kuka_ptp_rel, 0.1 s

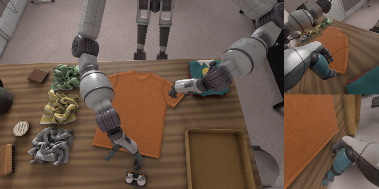R joints 80 13 -51 66 43 -54 -72, 975 14 826, 70 -22 -68, 2 96 -29, 119, tips 21 -14 152, 30 130 154, 6 130 154. L joints 62 63 -47 112 95 -66 -50, 579 254 837, -1 1 -100, -10 99 1, 36, tips 21 -30 153, 30 -86 155, 6 -86 154. Torso joints 446. Base. Camera 964 157 1641, -39 -13 -91, -19 98 -6

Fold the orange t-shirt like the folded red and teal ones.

R: PTP_REL {A1 1.22, A2 -1.61, A3 0.04, A4 -2.69, A5 3.04, A6 -1.54, A7 2.90}
L: PTP_REL {A1 -0.05, A2 -0.03, A3 -0.04, A4 -0.04, A5 -0.03, A6 0.03, A7 -0.03}
L: GRIP(35.3)
